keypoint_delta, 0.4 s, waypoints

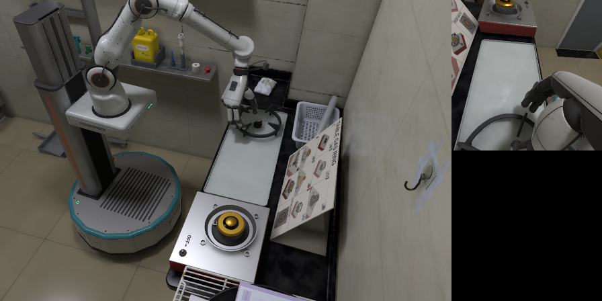R 126 959 1138, 41 91 0, -62 28 -73, 72, tips 21 20 177, 34 113 178, 9 113 178, -14 57 94, -30 56 85. Camera 1060, 2 71 70, 100 -3 0

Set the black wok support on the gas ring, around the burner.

R499550499498502497503500503t500500500i500500499m500499500r500500500l500500501
